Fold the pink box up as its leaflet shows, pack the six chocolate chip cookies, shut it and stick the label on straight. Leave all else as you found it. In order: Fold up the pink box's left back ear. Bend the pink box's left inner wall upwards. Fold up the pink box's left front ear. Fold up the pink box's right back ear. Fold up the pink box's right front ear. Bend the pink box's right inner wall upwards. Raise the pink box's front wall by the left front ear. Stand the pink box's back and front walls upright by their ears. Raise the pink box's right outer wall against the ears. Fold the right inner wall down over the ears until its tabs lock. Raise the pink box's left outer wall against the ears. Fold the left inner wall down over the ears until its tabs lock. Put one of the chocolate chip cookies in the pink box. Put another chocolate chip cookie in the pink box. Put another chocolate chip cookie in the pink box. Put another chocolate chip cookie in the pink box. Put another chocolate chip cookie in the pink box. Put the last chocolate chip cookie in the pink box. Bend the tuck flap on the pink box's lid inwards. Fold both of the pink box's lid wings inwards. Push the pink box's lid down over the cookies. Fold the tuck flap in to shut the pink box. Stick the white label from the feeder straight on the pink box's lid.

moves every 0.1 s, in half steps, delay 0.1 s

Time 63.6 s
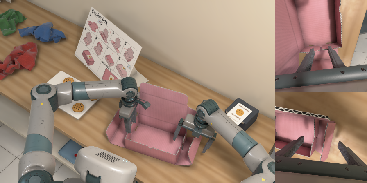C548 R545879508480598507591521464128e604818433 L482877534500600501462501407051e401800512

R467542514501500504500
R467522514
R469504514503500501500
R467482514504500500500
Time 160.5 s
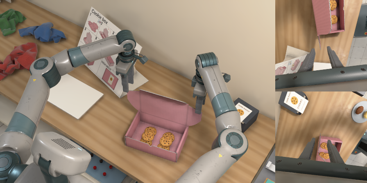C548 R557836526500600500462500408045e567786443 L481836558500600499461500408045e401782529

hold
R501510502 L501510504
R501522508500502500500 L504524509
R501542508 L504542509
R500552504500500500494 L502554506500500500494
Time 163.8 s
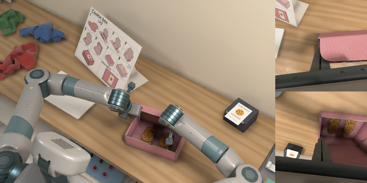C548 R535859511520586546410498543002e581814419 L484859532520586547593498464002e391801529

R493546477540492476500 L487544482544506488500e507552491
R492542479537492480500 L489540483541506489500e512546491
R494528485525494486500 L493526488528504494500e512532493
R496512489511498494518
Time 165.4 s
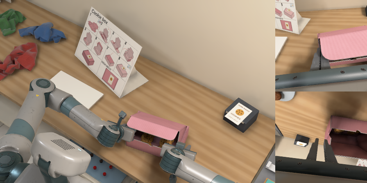C548 R540858493529567568408501538020e589820398 L482867528529567568591502460002e393810528

R499500498 L498500501
hold
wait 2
R517482528486496514500
R532464556473492529497
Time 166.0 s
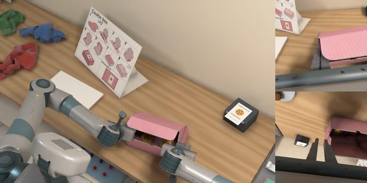C548 R540859493529567568408501538020e589820398 L482867528529567568592502460002e392810528

R531450589462490546500
R506452602456488555496
R470464609453486558500
R440478608453486558497
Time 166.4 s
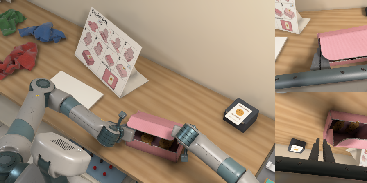C548 R545852508505586551407485534013e589807408 L482868528529567569592502460002e392810528

R422492600455486555500
R420500590458488552500
R422504578462490546500
R426512564468492540500
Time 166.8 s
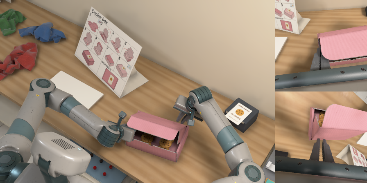C548 R535851524476593528412467533009e579806426 L482868528529567569592502460002e393810528

R431524549475494531491
R442536528484496519500
R454544509
R464544496
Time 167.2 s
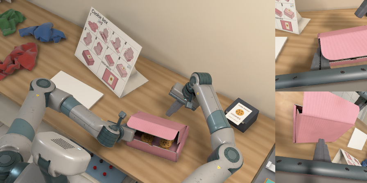C548 R522855534455589509419455536000e564808444 L482868528529567568591501460002e393810528

R472536493 L499496496500500500516
R482522496 L494490489
R490510495 L489480476502500499506
R493510494 L483464459
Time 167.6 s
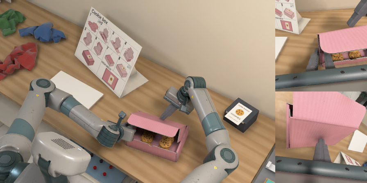C548 R517861533455589509419455537000e563811443 L482867528529567568591502460020e393810528

R494512489 L472456453503500497500e506490500
R493516488 L447460473e470480505
R493516488 L426474491497498499500
R495512491 L424486479480500503500
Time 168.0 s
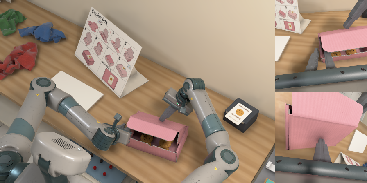C548 R517863532455589510419455536000e564813442 L476861521530565569591501459020e389807529

L443494444460502507500
R499506496 L476494408442504511500e476472505
L512492391430506513494e507468506
L552488395424506514500
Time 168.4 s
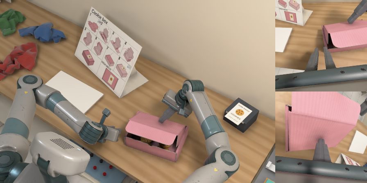C548 R516863531455589509419455537000e564813442 L467859512528581552591495459020e382803529

L586484410421506512496
L610480429421504512500
L619478441423506512500
L612480452431504509500
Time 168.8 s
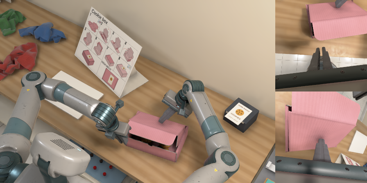C548 R516864531455589509419455537000e564813442 L481857498521597510591484461009e394802529

L592484461443504507491
L557488476465502503500
hold
hold
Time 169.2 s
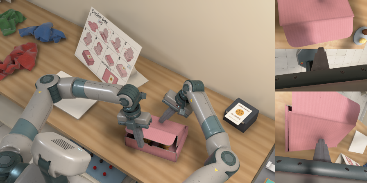C548 R516864531454588509419454537000e564813442 L496855492517596479591477465000e404804527

hold
L499500498
hold
hold
L505496513494500502500
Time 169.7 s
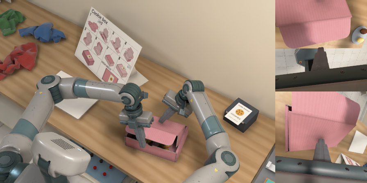C548 R516864531454589509419454537000e564813442 L496855492517596478591476465000e404805527

L508492527491500504500
L511492536489500504500
L513496534491500504500
L510502526
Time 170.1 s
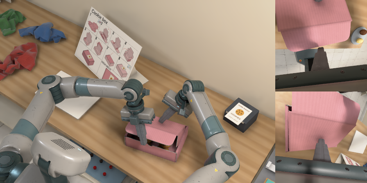C548 R516864531454589509419454537000e564813442 L497854496515595473591476467000e405805527

L508508521
L506516517506498498500
L506524515507498497500
L505530513511498496500
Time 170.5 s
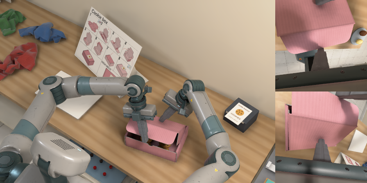C548 R517863532455588511419454536000e564813442 L498856499515595472591476467000e405806527

L506534515511500496500
L506536517513500495500
L507538519515500494500
L508538521517498494500e493512498
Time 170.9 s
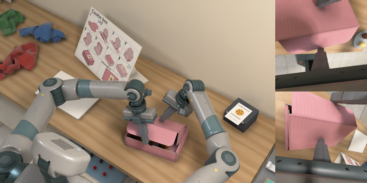C548 R517863532455588511419454536000e564813442 L499862500516596477591476465000e405809526

L508534522516498492500e493510498
L510528526516500492500e496506500
L511524528515500494500
L511520528513500495500
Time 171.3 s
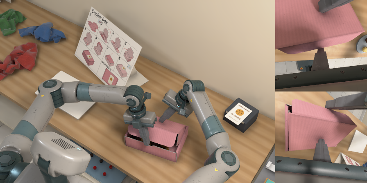C548 R516863532455589510419454536000e564813442 L501868504520597485590476464000e404811526

L511514528511498496500
L507508519
hold
hold
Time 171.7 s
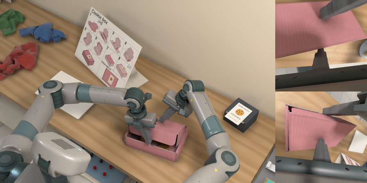C548 R516863532455589510419454537000e564813442 L502871508522597490590476463000e404811526

hold
R499506496 L503498507502500499500
R499508496 L504498511
R496512495 L504498511504500499500
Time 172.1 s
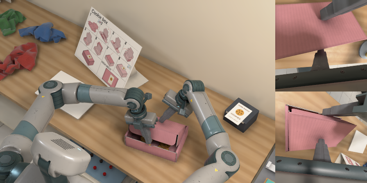C548 R516863532455589510419454537000e564813442 L503871508522597490590476463000e404811526

R496514495 L503496507506500498500
R495520493 L501498502509500496500
R495524491 L500498500511500494500
R495526491 L499502498511500494500
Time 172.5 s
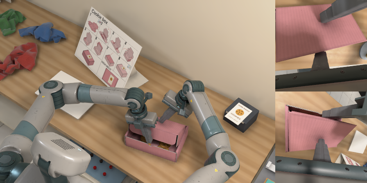C548 R516864531455589510419454537000e564814442 L503871509523597493589476462000e404811526

R496524491 L497504499511500494500
R496522491 L499506496511500496500
R496522491 L495504493511500496500
R496522491 L492498490
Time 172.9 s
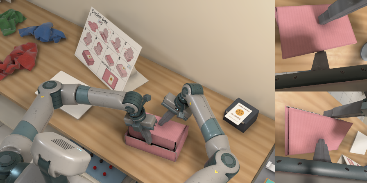C548 R515868530455589510419455537000e565816441 L503872509526597499589476460000e402812526

R497524493 L488488490
R497526493 L478472491
R498526494 L467460493
R498522494 L455464504
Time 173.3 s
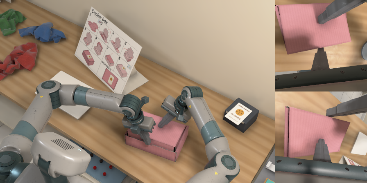C548 R515871530455589510419454537000e565818440 L501871507527596501588476460000e401811527

R499514496 L450478521
R499502496 L458498535497500503500
R501490497 L469512542490500508500e475496503
R507468497 L485524544485500512500
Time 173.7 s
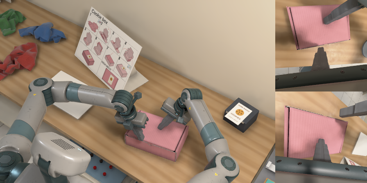C548 R515873529455589510419455536000e565819440 L493867511526597500588476460000e392809528

R522444496 L494530541483500513500
R553418482 L500538530489500511500
R585406464500500500514 L503542518
R613404447500500500509 L502538510
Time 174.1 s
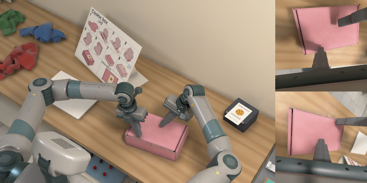C548 R520864528455589510419455537000e569812437 L492873518519598492590479462000e394810528

R624412437500500500505 L502528506
R632422429 L501518504
R634434424500498500510 L501510502
R635442422 L501496502
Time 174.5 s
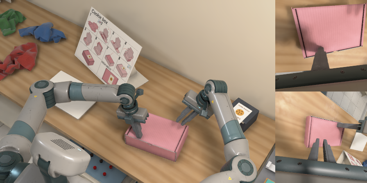C548 R542849517455589510419455537023e580805425 L492876519519598492590479462000e395812527

R631448423498500501508 L501478504
R607458437498500501500 L504450509
R574466453498500501504 L506428515
R534480472 L502438512
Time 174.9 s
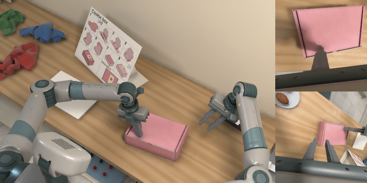C548 R564841505455588510419454536035e587800415 L493871520519598492590480462000e395808528

R512490487499500498500 L500466506
hold
hold
hold
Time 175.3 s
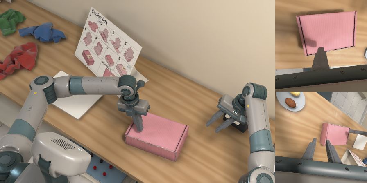C548 R567839503455589510419455536035e587799414 L493866522519598492590480462000e396806528

hold
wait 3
L496496500
L494496500
hold
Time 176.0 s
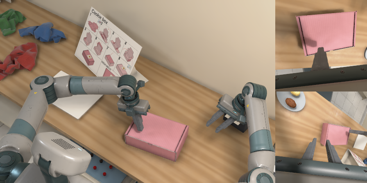C548 R567839503455589510419455537035e587799414 L493865522519598492590480462000e396806528

hold
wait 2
R496498500
R491498505503500503500
R485498510506500504500
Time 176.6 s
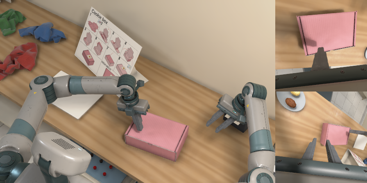C548 R567839503455589510419454536035e587800414 L493865522519598492590480462000e395806528

R479496518509498507500
R473496525514498508500
R465494532518498513500e496508506
R459492539521500516500e497510503
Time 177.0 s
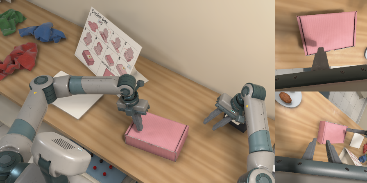C548 R563839507450585516421448532035e587801414 L493865522519598492590480462000e395806528

R455488545523500517500e497506503
R451486551527502520500e497512503
R446480556529502521500e496512501
R444476562533504524500e496516501
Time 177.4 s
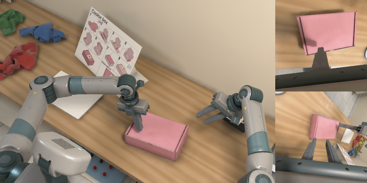C548 R555837516441576528428435524035e587803414 L493865522519598492590480462000e395806528

R443468564535506525500e496518501
R446464567537510529500e496524500
R451458570537514531500e496526500
R456452572537518531500e496524500
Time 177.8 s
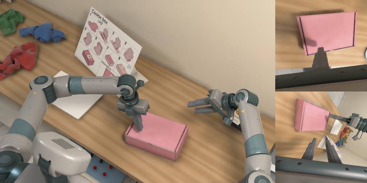C548 R546832528432558545440421512035e586806413 L493865522519598492590480462000e395806528

R465448571537522531500e496524501
R475446571536526533500e497524497
R488448571536530533500e496528500
R503450570533534532500e495528498
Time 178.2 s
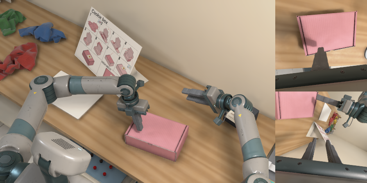C548 R541823541431534564457410501035e586809412 L493865522519598492590480462000e395806528

R519456568529538532500e493530498
R535464564525542531500e493530498
R548474559521546533500e493530498
R558488553516550530500e494528496
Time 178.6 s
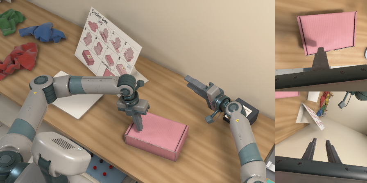C548 R546817552444510582474404495035e586813411 L493865522519598492590480462000e395806528

R570498549511554528500e493526498
R574508543505554526500e491524505
R574516538501554525500
R573526530496554525500
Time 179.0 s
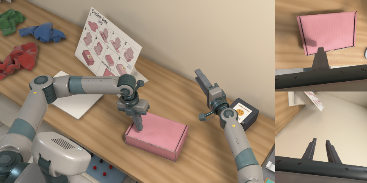C548 R559818560471499596489401496035e585816411 L493865522519598492590480462000e395806528

R574536521492554524500
R574546511489554523500e490512512
R573556500485552523500e489514515
R569566489482550520500
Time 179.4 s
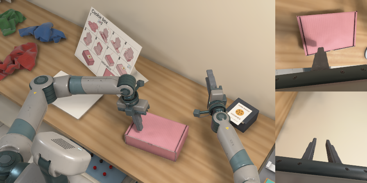C548 R572825563502503600503400503035e584818412 L493865522519598492590480462000e395806528

R565574480479548518500
R558576472478546515500
R552580463477544513500
R546580457476542511500
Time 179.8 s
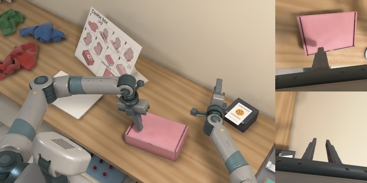C548 R583839559528517594516402513035e583820413 L493865522519598492590480462000e395806528

R539580451474538510500
R533576447474536510500
R528570445475532507500
R522566445477530507500
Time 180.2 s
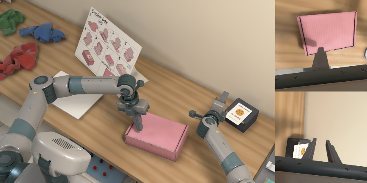C548 R590853551546533582525406523035e582822414 L493865522519598492590480462000e395806528

R516560447476526505500
R513552448478524504500
R508544452480520503500e494500513
R505536457484518502500e495498510
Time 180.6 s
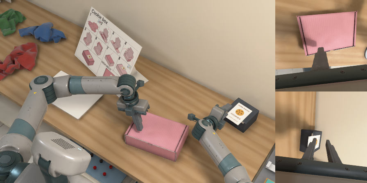C548 R592863542556544570532410531035e581823414 L493865522519598492590480462000e395806528

R504528464486514503500
R502522471490512502500
R502516478492508501500
R499508485
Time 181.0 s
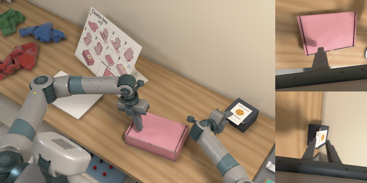C548 R593867537560549563535413534035e581823415 L493865522519598492590480462000e395806528

R499502492
hold
R499498498
hold
hold
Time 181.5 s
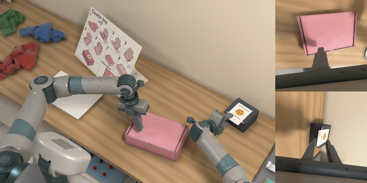C548 R593868536561550562535413535035e581823415 L493865522519598492590480462000e395806528

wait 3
R499496498
hold
hold
R497496499
hold
hold
R506512504 L517498511503500501500
R518532513498500501500 L544496531505500507500e562482494
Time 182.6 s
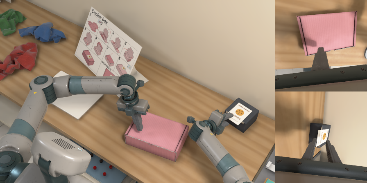C548 R594868536561550562535413535035e581823415 L493865522519598492590480462000e395806528

R528542524 L568496549508500510500e594474488
R537534531 L579496558511500511500
R529518527 L580496560513502512500
R517502517500500500491 L579494558513502512500
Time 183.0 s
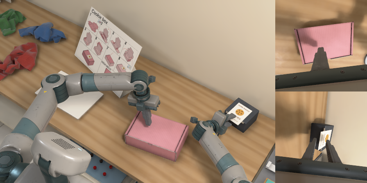C548 R599875541561551561536414536035e578825418 L506865532512599497591487461000e413802526

R505490507 L579492558513502512500
R501484502502500499481 L579494558512500510500
R500484500 L572494554512500510500
R500488500500500500494 L558496547511500507500
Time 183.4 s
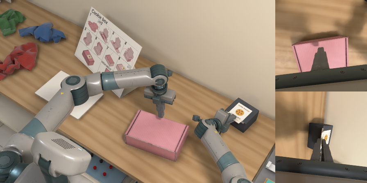C548 R601873542561550561535414536006e578824419 L520864542505600503591496459000e434798518

R498490501 L537496531508502505500
R496494500 L516498515
R498484501
R499468503
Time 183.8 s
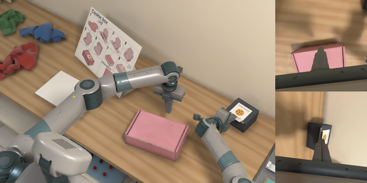C548 R601872542561551561536414536000e578824419 L526864546502600506591500459000e443796513

R505450507
R508436510
R511420513
R509406512500498500500e509450512
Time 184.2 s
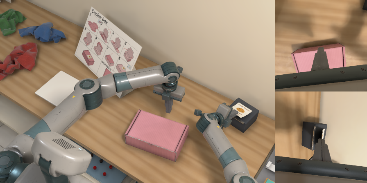C548 R602863544561551561536414536000e580819420 L526864546503600506591500458000e443796513

R483412500500494500500e513454501
R439430480500490500500e517468487
R399458463500486500500e514492480
R378476454502486499500e510502481
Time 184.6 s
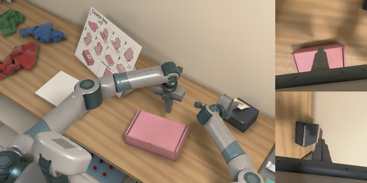C548 R595850542558551564534414538000e583813418 L526864546503600506591500459000e443796513

R372490450499486498500
R370498448499486498500
R368500449500486500500
R367500447500486500500
